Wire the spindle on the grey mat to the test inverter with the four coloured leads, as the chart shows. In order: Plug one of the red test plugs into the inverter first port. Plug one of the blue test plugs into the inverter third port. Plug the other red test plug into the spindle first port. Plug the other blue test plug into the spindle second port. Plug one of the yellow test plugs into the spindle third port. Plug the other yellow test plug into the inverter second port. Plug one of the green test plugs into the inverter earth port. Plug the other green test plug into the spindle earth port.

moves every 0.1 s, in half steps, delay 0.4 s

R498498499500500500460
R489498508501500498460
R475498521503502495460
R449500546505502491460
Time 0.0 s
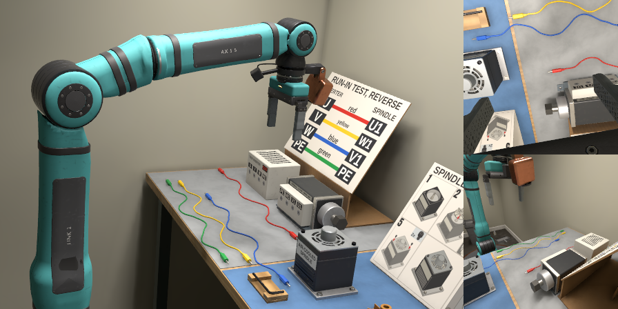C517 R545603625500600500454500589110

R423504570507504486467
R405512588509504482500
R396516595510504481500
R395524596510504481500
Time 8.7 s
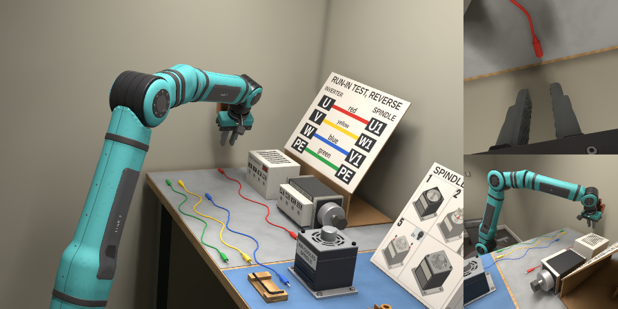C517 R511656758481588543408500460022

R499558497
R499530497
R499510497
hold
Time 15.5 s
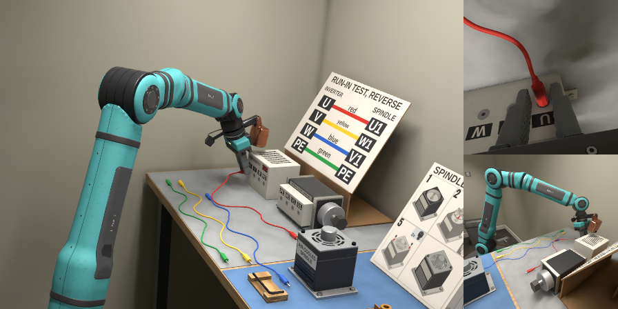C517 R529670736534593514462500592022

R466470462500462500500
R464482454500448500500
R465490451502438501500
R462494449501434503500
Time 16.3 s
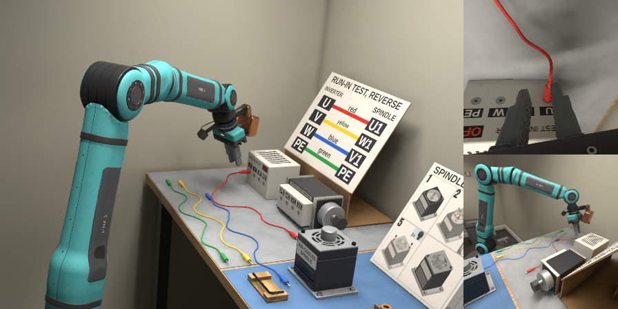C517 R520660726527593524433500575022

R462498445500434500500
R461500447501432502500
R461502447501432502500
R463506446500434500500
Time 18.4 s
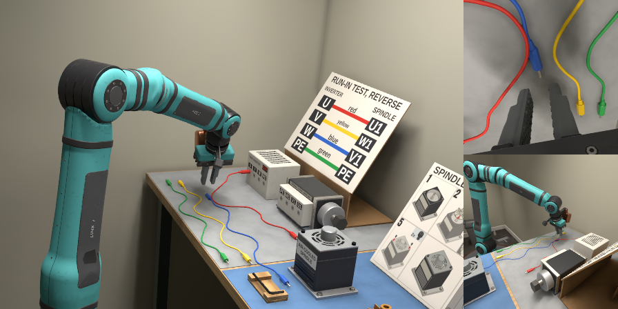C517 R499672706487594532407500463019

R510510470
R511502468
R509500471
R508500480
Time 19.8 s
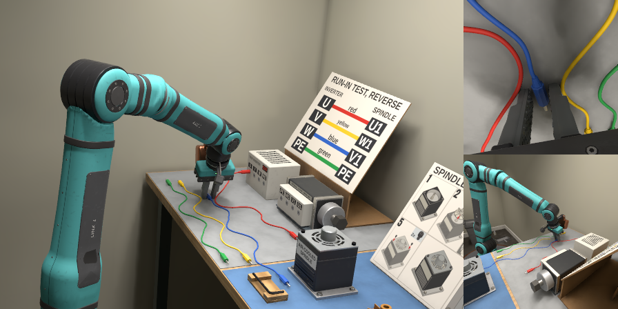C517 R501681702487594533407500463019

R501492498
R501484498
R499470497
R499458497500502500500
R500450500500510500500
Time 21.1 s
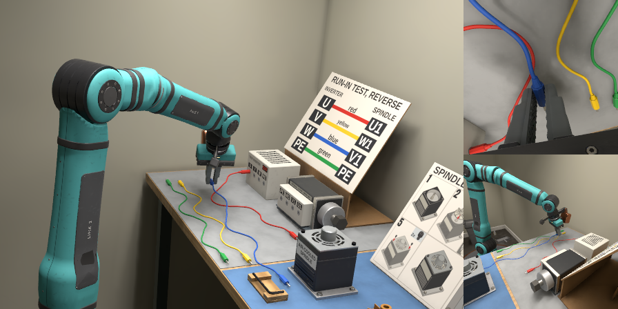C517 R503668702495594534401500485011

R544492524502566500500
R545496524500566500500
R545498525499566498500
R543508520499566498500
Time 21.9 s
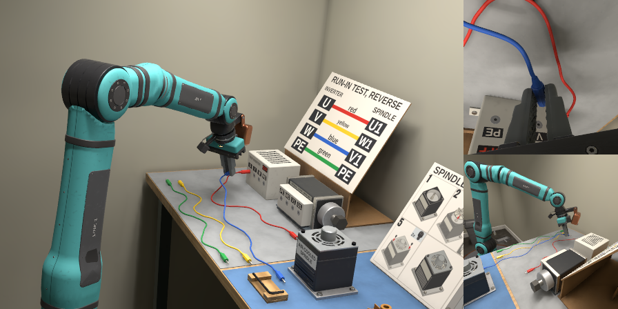C517 R517664711521594528420500560011

R516520501500538500500
R519510503500522500500
R522504506
R517500505
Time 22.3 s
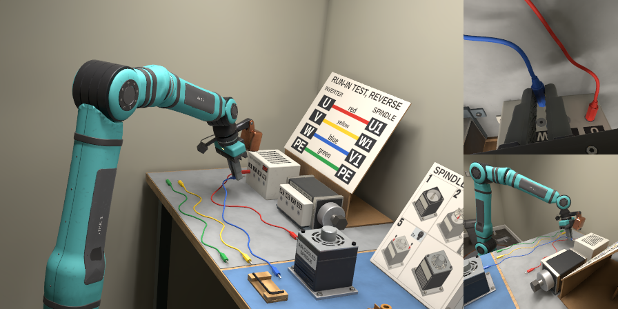C517 R523669714530594518449500586011

hold
hold
R501496498
hold
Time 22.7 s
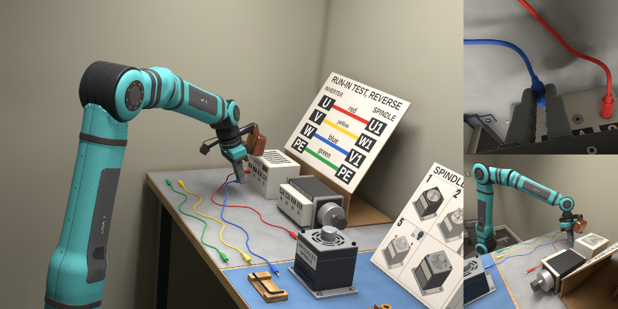C517 R527671715532594514461500592011

hold
hold
R514496504500502500500
R528496510500504500500
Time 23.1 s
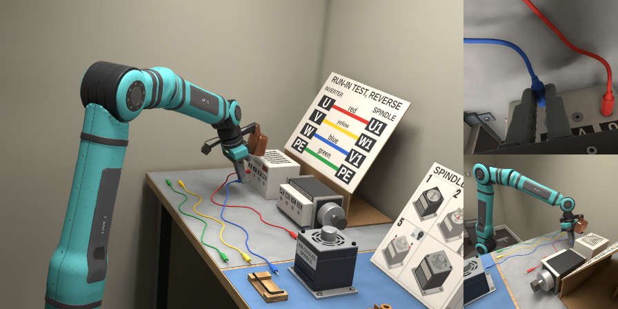C517 R528671715532594514461500592011

R534496512
R528498512
R520496508
R517496505
R519496506
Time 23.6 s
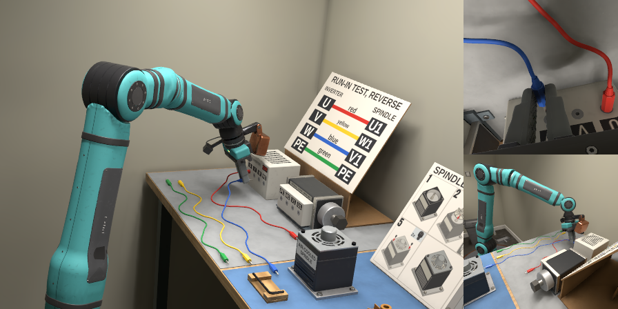C517 R530671716532594513462500592011

R521496506
R525498508
R527498509
R521498506
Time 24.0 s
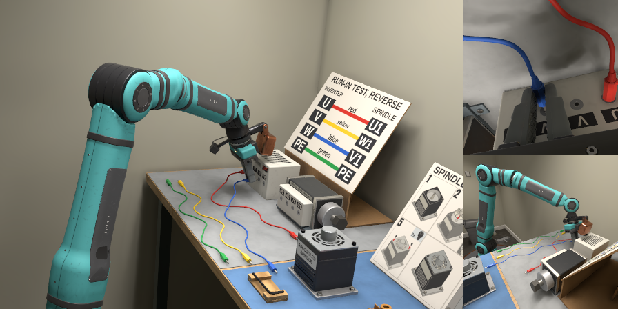C517 R534671718532594513462500593011

hold
hold
R504498502
R497498497
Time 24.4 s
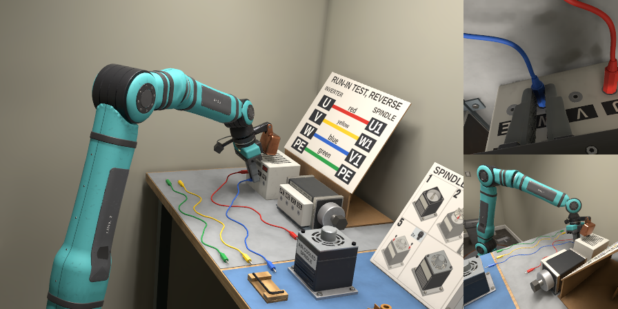C517 R537671719532594513462500593011

R495498496
hold
hold
hold
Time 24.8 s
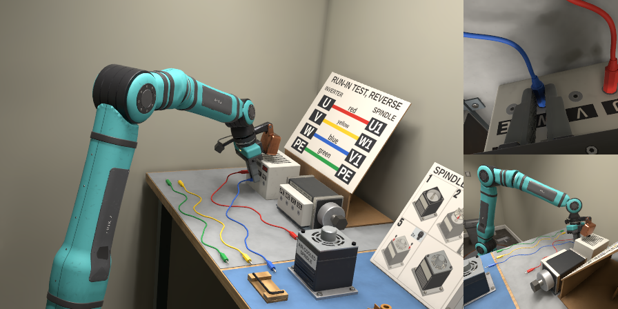C517 R537671719531594512462500593011

R500498496500500500511
hold
hold
hold
R495484496
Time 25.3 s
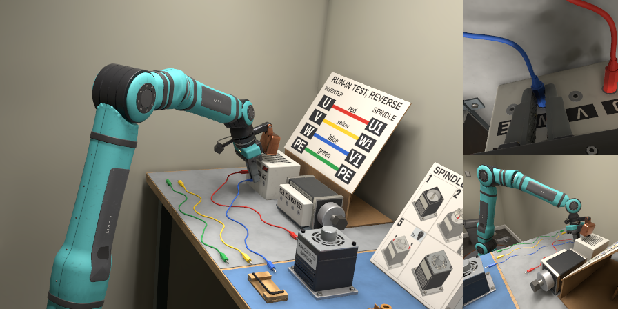C517 R537671719532594513462500593011

R490466494
R490440472501506498500
R499418439502514501500
R518420402502528501500
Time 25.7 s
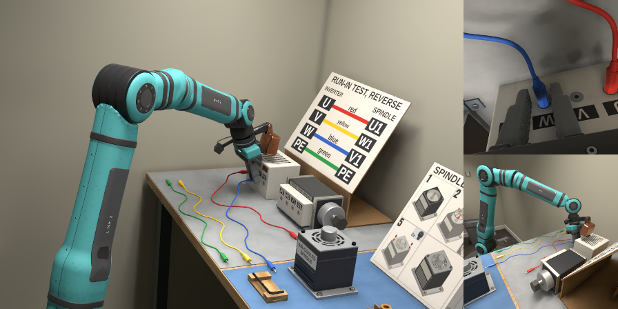C517 R537671719532594513462500593022

R537440373504544501500
R549470356504556501500
R557486349504562501500
R560494346504562499500
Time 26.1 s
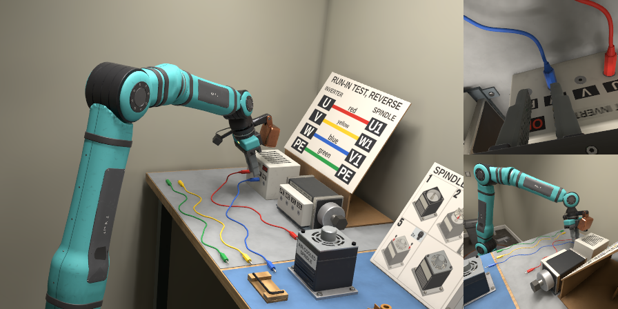C517 R537659711533594512469499595022

R559496344504564498500
R560500344504564498500
R558502344504564500500
R558516346502564500500
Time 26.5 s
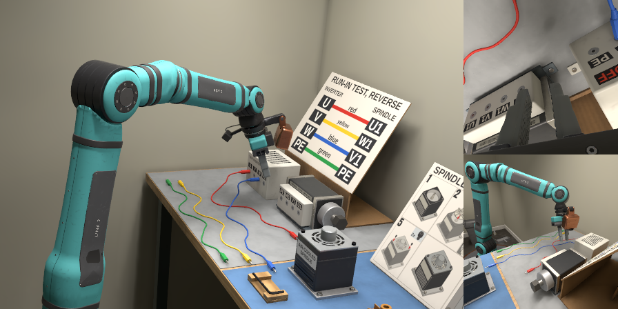C517 R545655689535594504498496600022

R556528349501564497500
R545544376501558497500
R529552420501546497500
R512546461501530497500
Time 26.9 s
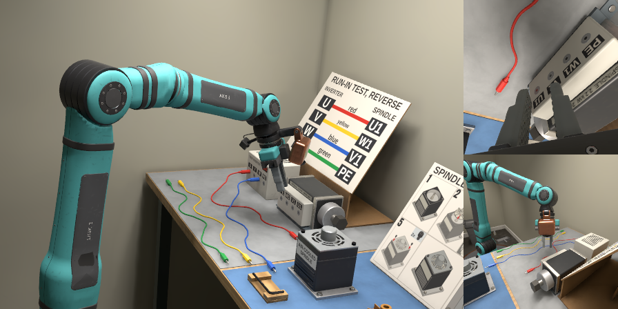C517 R555656662534594494535493593022

R505530486
hold
hold
R499498499
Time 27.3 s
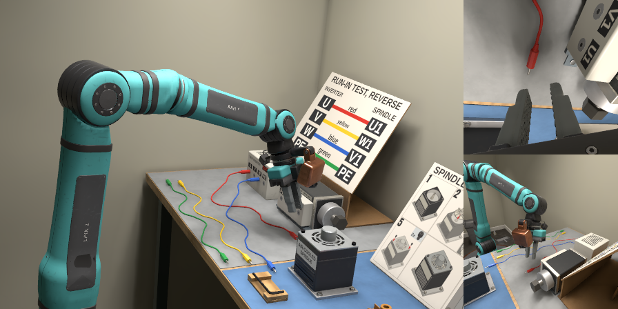C517 R562663643532594484563491577022

hold
R499512499500502500510
R500540500
R501562501
R501568501
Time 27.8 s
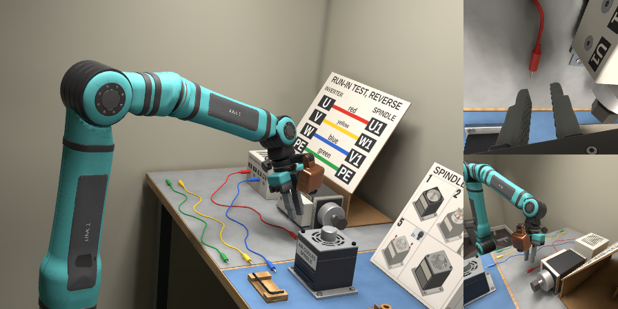C517 R562666642532593483566491574022

R500556500
R497540500
R497524500
R499510499
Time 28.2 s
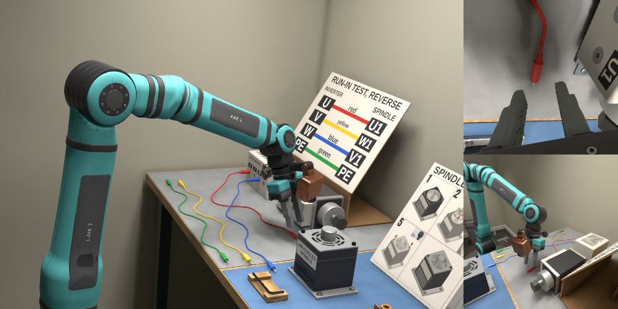C517 R563673643531593483567491574032

hold
R499498499
hold
hold
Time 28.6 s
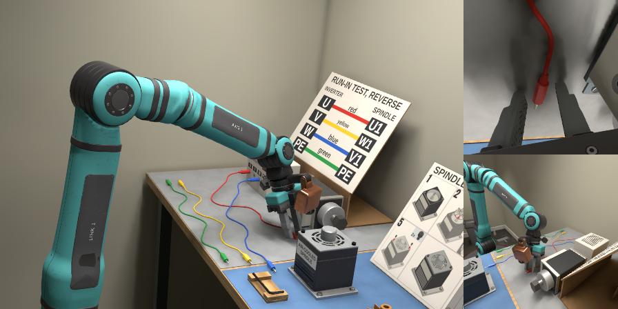C517 R563680643532593482567491574032

hold
R499498499500502500468
hold
hold
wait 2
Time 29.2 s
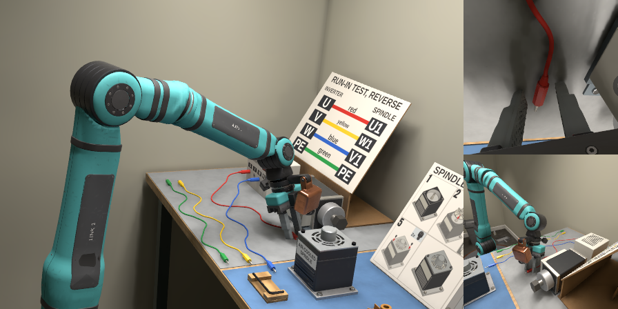C517 R563681643532593483567491574032

R499492499
R499484499
R499470499
R499460499500498500500
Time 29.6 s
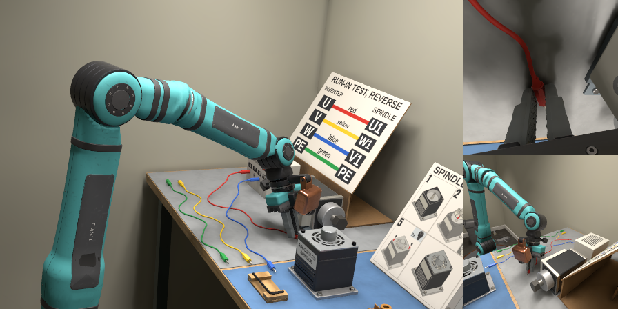C517 R563681643531593482567491573011

R497456500500490500500
R494456503499480501500
R490456506499464501500
R484458508497450503500
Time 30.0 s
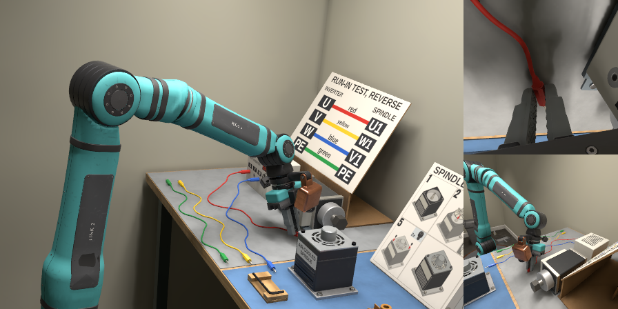C517 R563678643531593482567491573011

R475462513497440502500
R469470514497436502500
R464476518496434502500
R460482519496436501500
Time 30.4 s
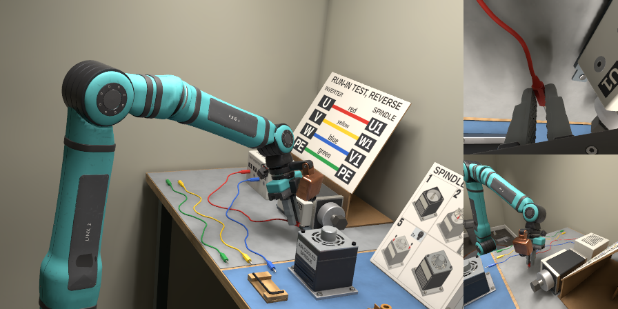C517 R562670644533593486556493582011

R460492521496436499500
R463500522496436499500
R471514524496436500500
R483524521496438500500
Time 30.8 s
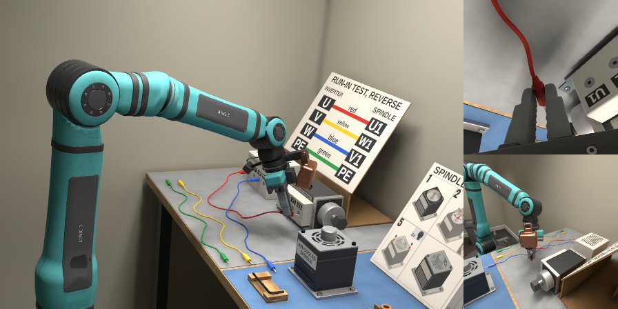C517 R555665647535594498516496599011

R494526517498448500500
R502522511498462500500
R512512508500478500500
R521504508
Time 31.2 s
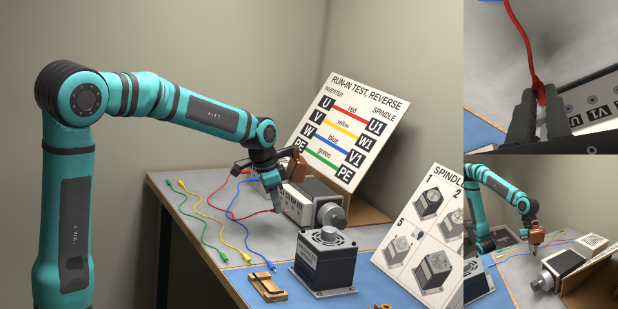C517 R550667651534594509478499598011

R519498506
hold
hold
hold
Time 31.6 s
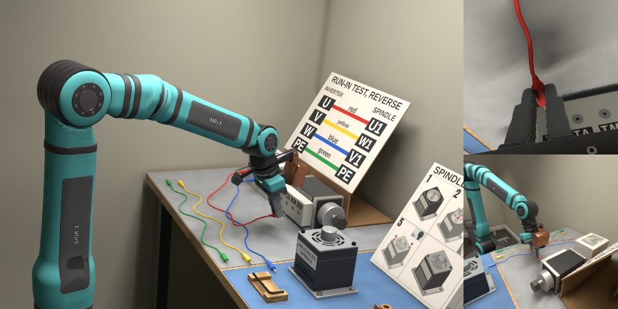C517 R552670653532594514462500592011

R498498499
hold
hold
R497498501
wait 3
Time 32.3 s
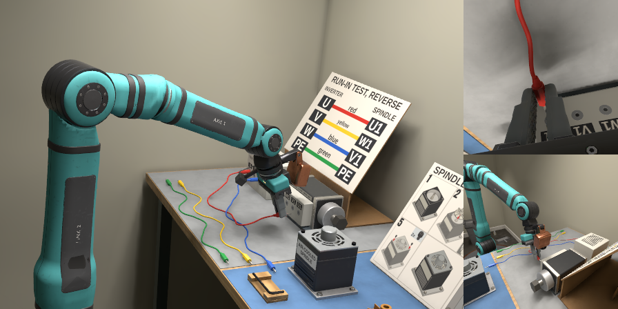C517 R553670654532594514461500592011

R513496505498500499500
R524496510497502501500
R529496513
R525496508
R519496506
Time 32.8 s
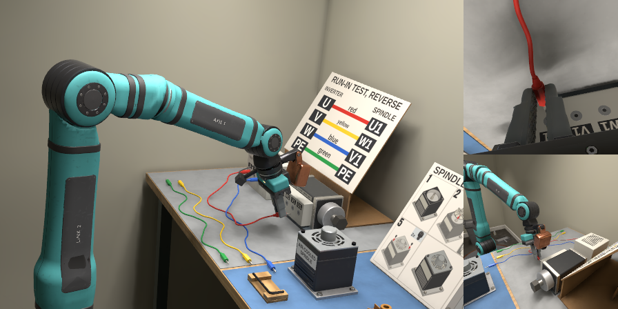C517 R553670654532594514461500592011

R519496506
R518498508
R520498508
R522498509
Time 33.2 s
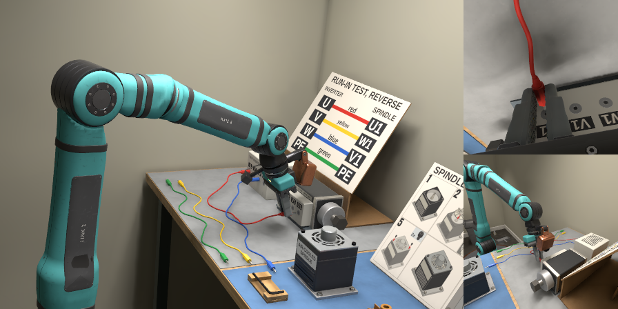C517 R558670656532594512462501592011

R526498511
R522498509
hold
hold
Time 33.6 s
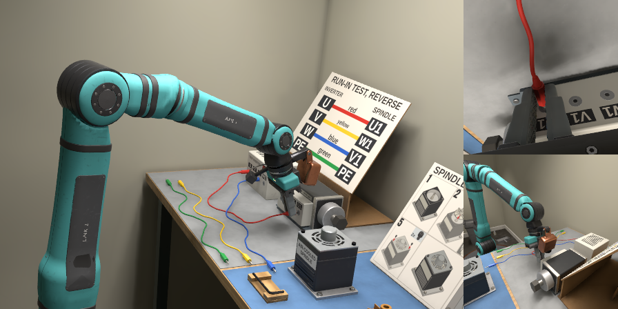C517 R561670657531594512462501593011

hold
R504498502
R498498499
R496498498
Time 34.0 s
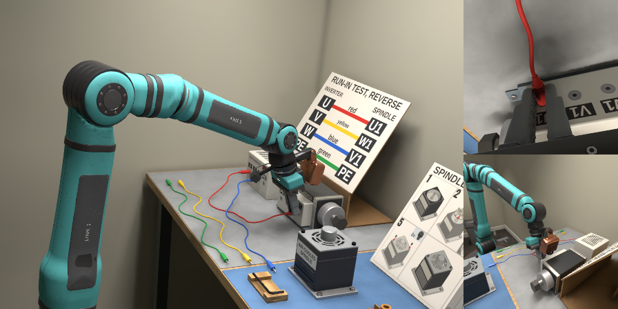C517 R563670658530595511462501592011

hold
hold
R498498499500500500511
hold
hold
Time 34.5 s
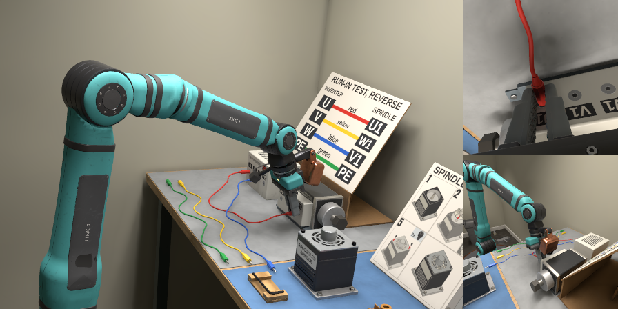C517 R563670658531594512462501593011

hold
R497496497
R495488496
R492478494
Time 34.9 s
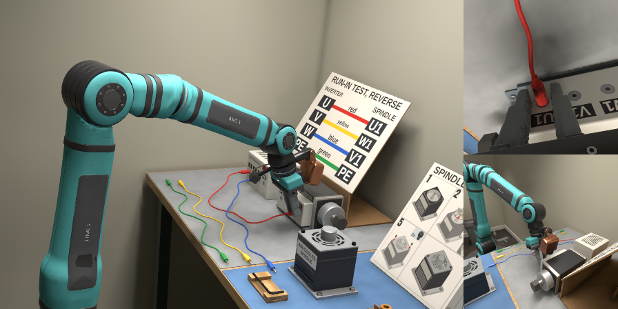C517 R563670658531594512462501593022

R488462493
R483450489
R480444481500508500500
R480442475501520498500
R481444467501538498500
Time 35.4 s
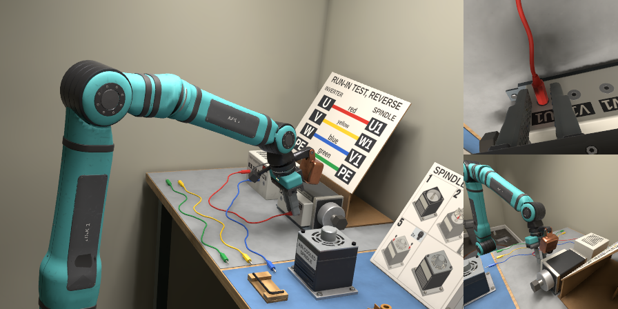C517 R562669658532594512462501593022

R483448460500552500500
R481450453500562500500
R480456449500566500500
R478462445500568500500
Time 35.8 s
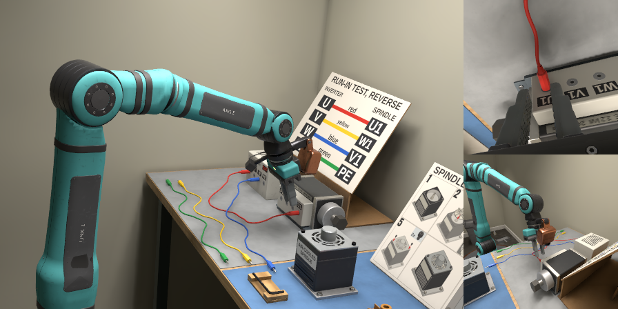C517 R559659654533594510469501595022

R478466442500566500500
R476472438500566500500
R475480436500566500500
R474486435498566501500
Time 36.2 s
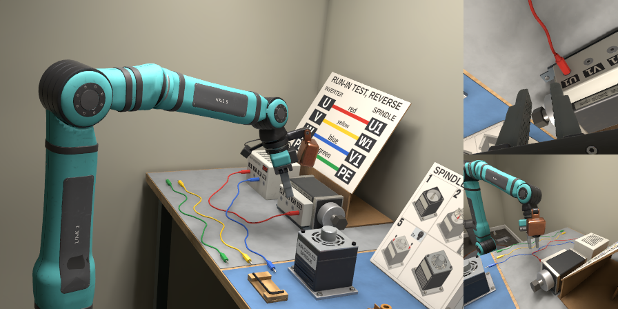C517 R556652648534594500500500600022

R472492434498566501500
R471494434498566501500
R471496435500568500500
R472498435500568500500
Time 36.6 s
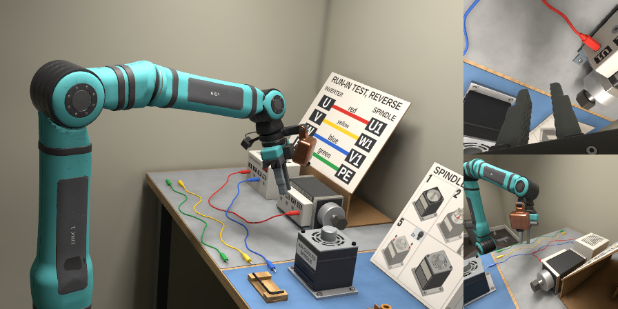C517 R552647637531594487539500592022

R471502435500566500500
R471510439497566500500
R473518445497564501500
R479524461499552502500
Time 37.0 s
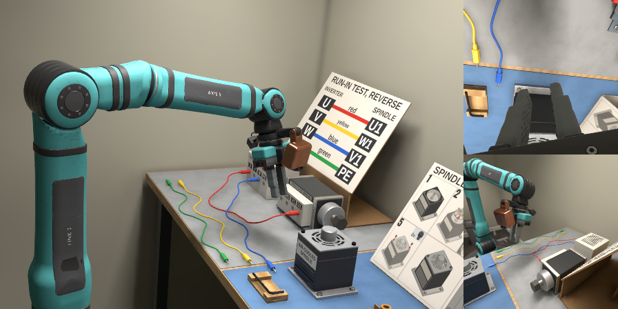C517 R547646625522594475576500565022

R488522476500538500500
R493514488500522500500
hold
hold
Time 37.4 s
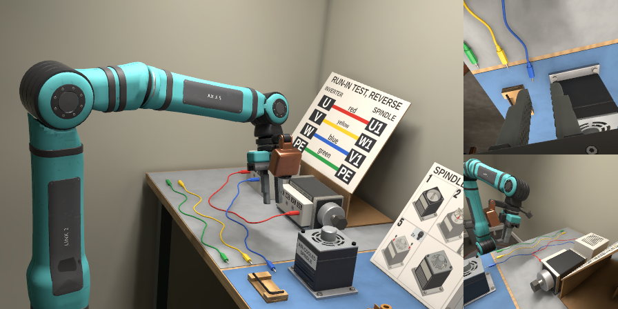C517 R543648616512594468593500536022

hold
R501504486500500500503
R504514468
R509530441
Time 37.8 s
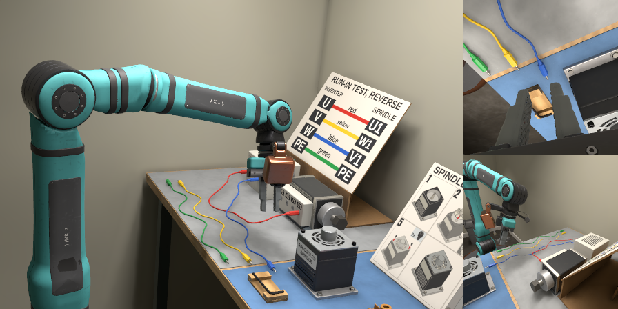C517 R541651613506594466598500518022

R515546421
R514568425
R509586441
R504602466
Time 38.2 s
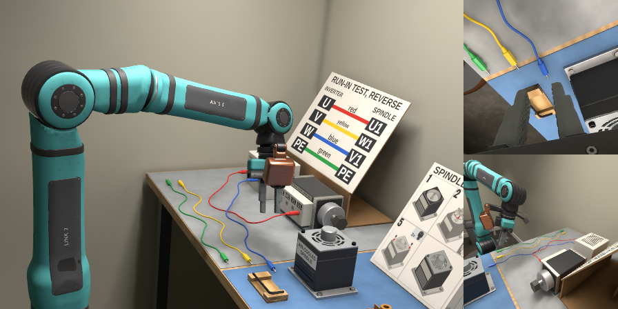C517 R541652611506594466598500518025

R501606484
R499588496
R498564500
R498536500
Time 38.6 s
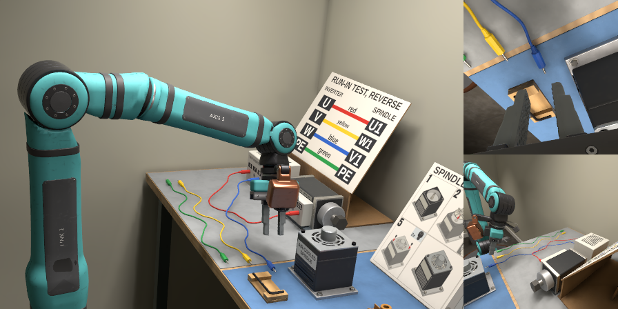C517 R544665598506594467598500518025

hold
hold
hold
R498500500500500500475
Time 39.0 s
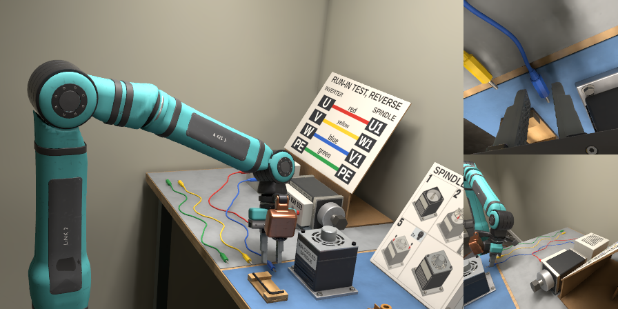C517 R544680597506594466598500518025

hold
hold
hold
R498492500
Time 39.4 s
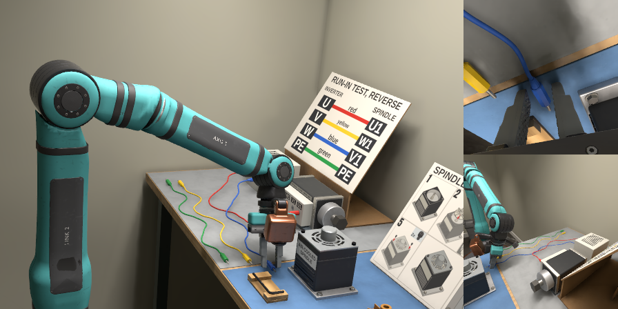C517 R544681597506594466598500518025

R498480500
R498460502500494500500
R499436504500486500500
R500424518500472500500
R502428539500454500500
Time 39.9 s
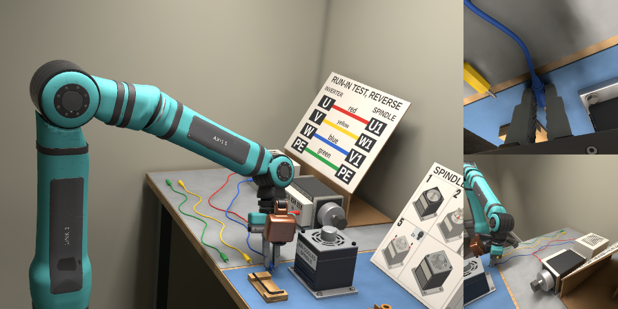C517 R544681597506594466598500518011

R500444560500442500500
R500460578500434500500
R500474586500434500500
R499484592501434498500
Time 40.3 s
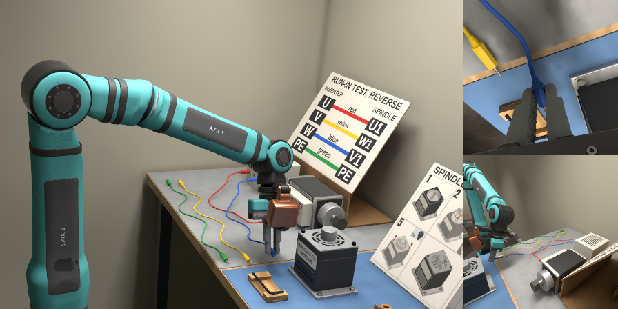C517 R544671599510594467596500529011

R497490592503434500500
R497494594503432500500
R497496595501432501500
R497498594500434500500
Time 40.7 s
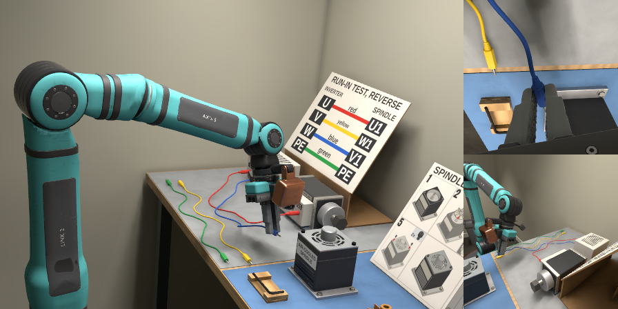C517 R545664612521594472578501563011

R498498594502434499500
R495498595502434499500
R497500594503432501500
R498504595502432501500
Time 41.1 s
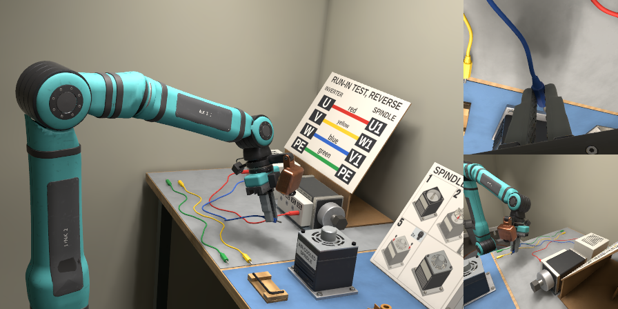C517 R544663628530594483547501588011

R502514591502432502500
R506526586502434500500
R511534569502442500500
R514536545502454500500
